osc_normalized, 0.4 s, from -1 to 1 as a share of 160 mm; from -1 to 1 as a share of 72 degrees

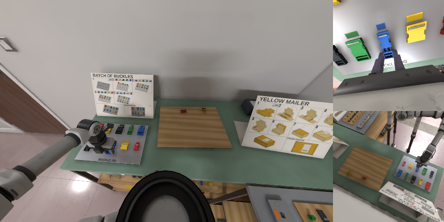R 513 308 26, -2 0 -100, -10 -100 0, 25. Base. Camera 250 -2 626, 69 -1 -73, -2 -100 0

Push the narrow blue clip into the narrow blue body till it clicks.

[0.064, -0.009, 0.000, 0.000, 0.000, 0.003, 1.00, 0.000, 0.000, 0.000]
